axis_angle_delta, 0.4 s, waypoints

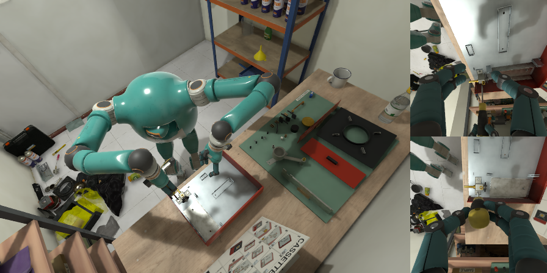R 496 28 206, -1 6 -100, 81 58 3, 22, tips 0 -21 145, 12 17 145, -12 19 146. L 428 192 142, 11 -35 -93, 96 27 1, 46, tips 0 32 145, 12 -31 147, -12 -31 146. Base. Camera 820 223 972, -56 -1 -83, 17 98 -13

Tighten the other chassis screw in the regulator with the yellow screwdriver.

right position: 0.0 0.0 -0.2; rotation: -0.13 0.05 -0.99 0.1; gripper: 0.7; thumb: 0.0 2.6 -1.1; index: 0.0 -2.2 -1.0; middle: 0.0 -2.0 -0.8
left position: 0.0 0.0 -0.1; rotation: -0.78 -0.12 -0.61 0.5; gripper: 4.5; thumb: 0.0 0.0 0.0; index: 0.0 0.0 0.0; middle: 0.0 0.0 0.0
base: 0.0 0.0 0.0
